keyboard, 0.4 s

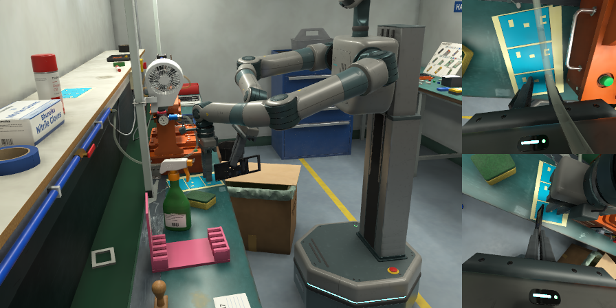R -9 553 1481, -34 94 5, -35 -17 92, 5. L -112 619 1503, 0 100 0, -32 0 95, 31. Base. Camera 632, -1 33 94, 100 3 0

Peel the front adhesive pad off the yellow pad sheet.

R> a1 r2 w2 k1 x5
